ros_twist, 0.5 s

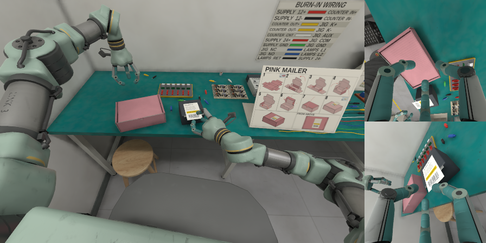R 513 1 921, 76 54 -36, -36 -12 -93, 34, tips 0 -25 146, 22 12 147, -21 13 147. L 645 357 995, 0 0 -100, 91 41 0, 49, tips 0 32 147, 28 -16 147, -28 -16 147. Base. Head 9 49. Camera 103 13 1375, 64 10 -76, 15 -99 0

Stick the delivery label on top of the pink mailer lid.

right_twist: {linear: {x: 0.046, y: 0.020, z: -0.074}, angular: {x: 0.00, y: 0.00, z: 0.02}}
right_gripper: {position: 0.034}
right_thumb: {thumb_x: 0.000, thumb_y: 0.000, thumb_z: 0.000}
right_index: {index_x: 0.000, index_y: 0.000, index_z: 0.000}
right_middle: {middle_x: 0.000, middle_y: 0.000, middle_z: 0.000}
left_twist: {linear: {x: 0.000, y: 0.000, z: 0.000}, angular: {x: 0.00, y: 0.00, z: 0.00}}
left_gripper: {position: 0.049}
left_thumb: {thumb_x: 0.000, thumb_y: 0.000, thumb_z: 0.000}
left_index: {index_x: 0.000, index_y: 0.000, index_z: 0.000}
left_middle: {middle_x: 0.000, middle_y: 0.000, middle_z: 0.000}
cmd_vel: {linear: {x: 0.000, y: 0.000}, angular: {z: 0.000}}
head: {pan: 0.00, tilt: 0.00}
